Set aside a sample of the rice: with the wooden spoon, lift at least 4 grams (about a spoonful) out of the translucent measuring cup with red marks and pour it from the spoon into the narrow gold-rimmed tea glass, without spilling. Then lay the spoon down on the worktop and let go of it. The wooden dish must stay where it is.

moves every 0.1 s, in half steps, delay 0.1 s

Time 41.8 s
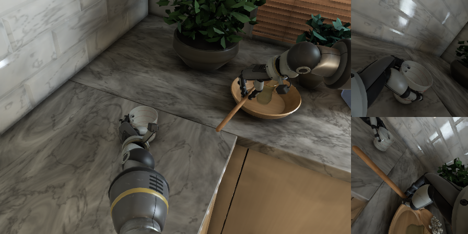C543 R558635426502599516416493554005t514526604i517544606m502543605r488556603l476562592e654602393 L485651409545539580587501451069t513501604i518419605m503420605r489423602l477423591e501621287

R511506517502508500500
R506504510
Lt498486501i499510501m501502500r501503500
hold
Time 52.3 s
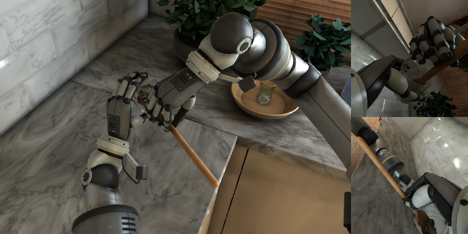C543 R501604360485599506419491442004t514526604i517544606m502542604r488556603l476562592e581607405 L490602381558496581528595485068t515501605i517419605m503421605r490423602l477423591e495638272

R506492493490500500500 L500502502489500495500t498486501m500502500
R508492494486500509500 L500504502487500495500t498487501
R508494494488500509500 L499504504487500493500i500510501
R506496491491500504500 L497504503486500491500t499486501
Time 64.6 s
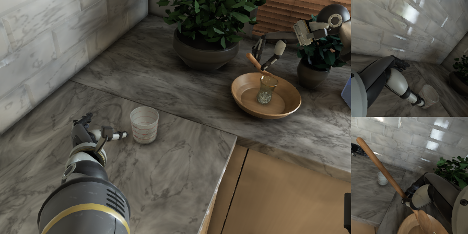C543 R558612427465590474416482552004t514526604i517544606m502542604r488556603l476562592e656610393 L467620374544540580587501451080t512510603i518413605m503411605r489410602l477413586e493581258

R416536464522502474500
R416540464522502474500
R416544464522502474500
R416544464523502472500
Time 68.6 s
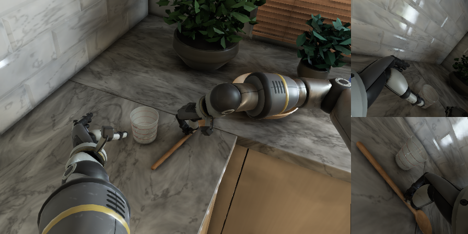C543 R516659410509599512414502551000t512534602i517540605m503537602r489560602l476562591e610621409 L467620374544540580587501451080t512510603i518413605m503411605r489410602l477413586e493581257

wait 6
R502500502t500495502i501504500m499510503r500493501l501489500
R502484502t500491502i501512501m500513503r500492500l500493500
R500460500t500487502i501515501m500516503r500497500l501497500
R500442498t500487501i501516501m501516502r500504499l500506500
R496434501497500503500t500487501i500514500m500514501r501509500l500510500
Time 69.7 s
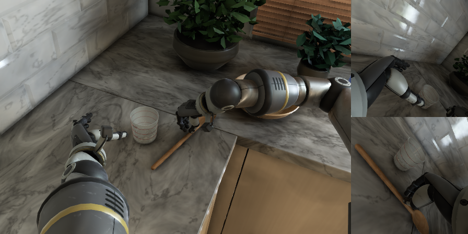C543 R517653410510599512414502551013t512526604i518552606m503551605r489555602l477556592e610619409 L467620374544540580587502451080t512510603i518413605m503411605r489410602l477413586e493581257

R490432506490500506500t500489500i500512499m500512500r501509500l500511500e492478500 L498506502500500498500
R485444511484502509500t500488501i500512500m500512500r500511500l500511500
R480460514478502514500t500489500i500512500m500512500r500511500l500511500
R478476515474502517500t500488500i500512500m500512500r500513500l501508500
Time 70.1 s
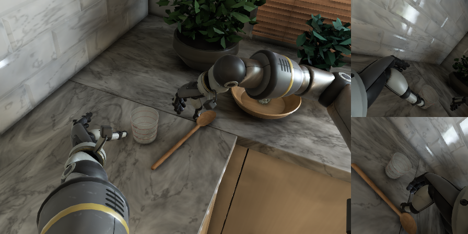C543 R515641411505600505414502552039t512514604i518565605m503565605r490565602l477568592e609616409 L467620374545540580587501451080t512510603i518413605m503411605r489410602l477413586e493581257

R478488517474502517500t501488500i500511500m500512500r500512500l501507498
R478492515476502517500t501488500i500510500m500512500r500511500l500509496
R478492514476502517500t500488499i500511499m500512500r500509500l500509496
R478492515474502517500t500490499i500509499m500510500r500510500
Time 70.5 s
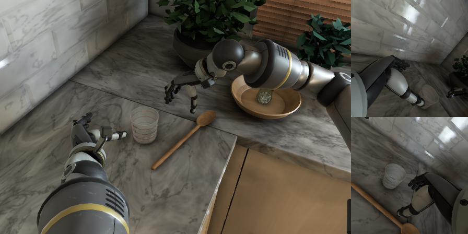C543 R509636415491598484415501553072t513497605i518581606m503582606r490581602l478578590e609617409 L467620374545540580587501451080t512510603i518413605m503411605r489410602l477413586e493581258

R476492515474502517500r500508500 L500502500
R476494515474502517500i500503499l499505497
R478494514476502517500
R478492514476502517500
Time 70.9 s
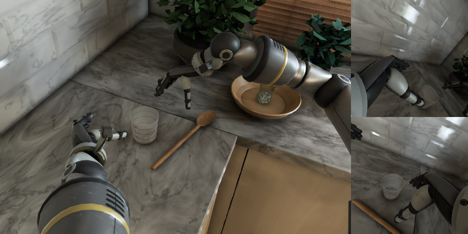C543 R504635417480592467415501553081t513490603i518589604m503589606r489590602l477585587e608618409 L467620374545540580587501451080t512510603i518413605m503411605r489410602l477413586e493581257

R478494515476502515500
R478494515476502515500
R478494514476502515500
R481494512478502514500
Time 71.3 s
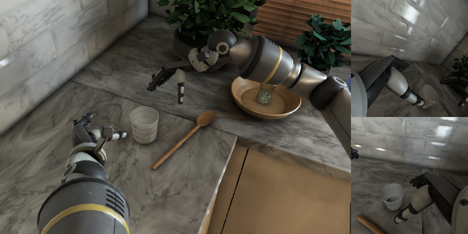C543 R499632420469581451416500554081t513490603i518589604m503589606r489590602l477585587e605620409 L467620374545540580587501451080t512510603i518413605m503411605r489410602l477413586e493581257

R483496511481502512500
R486498507483502511500e494502501
R490498506488502509500
R495498505
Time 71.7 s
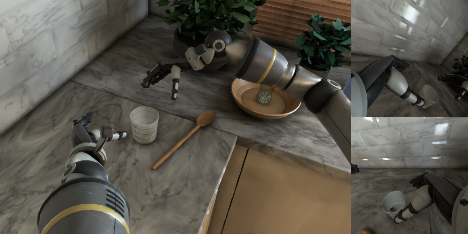C543 R495631421461570440417501555081t513490603i518589604m503589606r489590602l477585587e603622409 L467620374545540580587501451080t512510603i518413605m503411605r489410602l477413586e493581257

hold
R500500500500500500500
hold
hold
hold
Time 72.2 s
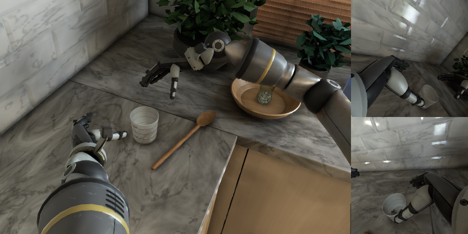C543 R494631422459567438417500556081t513490603i518589604m503589606r489590602l477585587e603622409 L467620374545540580587501451080t512510603i518413605m503411605r489410602l477413586e492581257

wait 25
R492522490
R486546480500498500500
R482560471
R480562469
